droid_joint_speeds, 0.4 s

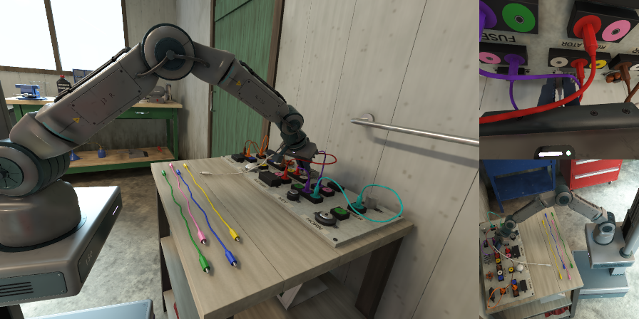R joints 5 45 17 76 8 25 -32, 797 115 69, 56 29 -78, -47 88 0, 11. Torso joints 387. Base. Camera 386 -521 318, 24 92 -31, 97 -23 7

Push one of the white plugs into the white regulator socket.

[-0.01, 0.03, -0.01, 0.03, 0.01, -0.06, 0.02, 1.00, 0.000, 0.000, 0.000, 0.000]
